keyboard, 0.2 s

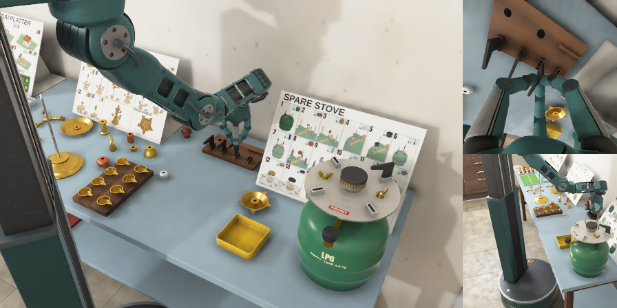R 16 838 1168, 1 100 1, 85 0 -53, 2, tips 0 -13 152, 6 4 151, -7 4 150. Base. Camera 928, 0 61 80, 100 0 0

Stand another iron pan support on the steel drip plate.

> d3 r23 s4 e5 x2
